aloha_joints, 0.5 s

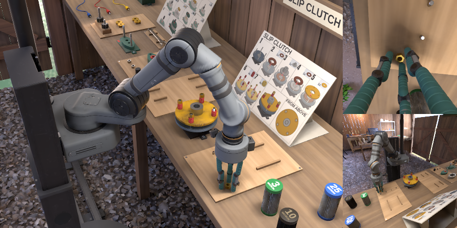R joints 35 13 34 113 -10 38 -17, 422 -348 15, 1 -1 -100, 65 76 0, 30. Torso joints 748. Base. Camera -142 -1132 1027, 33 72 -60, 91 -42 -1
[0.607, 0.229, 0.587, 1.979, -0.167, 0.655, -0.302, 0.24, 0.748, 0.000, 0.000, 0.000]

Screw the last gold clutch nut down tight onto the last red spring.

[0.607, 0.229, 0.588, 1.979, -0.167, 0.655, -0.302, 0.07, 0.748, 0.000, 0.000, 0.000]
